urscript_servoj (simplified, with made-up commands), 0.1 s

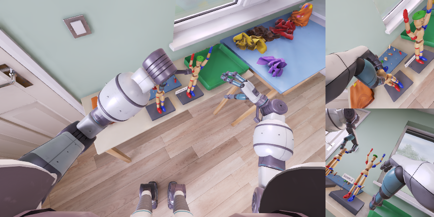R joints 9 21 21 89 116 -70 -88, 591 -353 897, 56 66 -50, 33 38 87, 119, tips 21 -14 152, 30 130 154, 6 130 154. L joints 41 20 -47 127 5 -113 60, 542 17 979, -3 1 -100, -98 -20 2, 23, tips 22 -35 153, 34 -79 154, 10 -78 155. Torso joints 546. Base. Camera 123 0 1506, 47 0 -88, 1 -100 0
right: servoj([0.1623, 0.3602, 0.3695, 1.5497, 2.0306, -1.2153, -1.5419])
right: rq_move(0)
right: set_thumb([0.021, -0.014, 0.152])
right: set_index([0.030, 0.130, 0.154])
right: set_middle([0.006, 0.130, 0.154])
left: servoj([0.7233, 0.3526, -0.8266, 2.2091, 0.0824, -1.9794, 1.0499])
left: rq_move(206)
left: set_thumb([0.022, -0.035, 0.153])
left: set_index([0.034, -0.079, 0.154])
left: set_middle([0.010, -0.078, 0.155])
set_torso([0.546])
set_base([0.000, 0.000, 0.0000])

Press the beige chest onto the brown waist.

right: set_middle([0.006, 0.130, 0.155])
left: servoj([0.7174, 0.3549, -0.8287, 2.2058, 0.0780, -1.9696, 1.0514])
left: rq_move(239)
left: set_thumb([0.023, -0.049, 0.149])
left: set_index([0.032, -0.072, 0.152])
left: set_middle([0.009, -0.070, 0.152])
